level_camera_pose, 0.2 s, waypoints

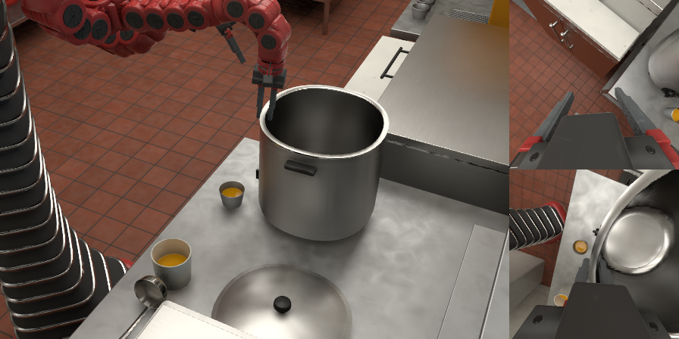R 36 933 1399, -8 100 2, 98 8 -20, 18. L -44 964 1788, 42 91 4, 30 -10 -95, 80. Camera 1227, 1 63 78, 100 -1 0
R509733600492600502598508480018 L489741697542591504530490405080

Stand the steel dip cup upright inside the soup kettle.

R507734600490599502597510480040 L489741697543590503529490405080
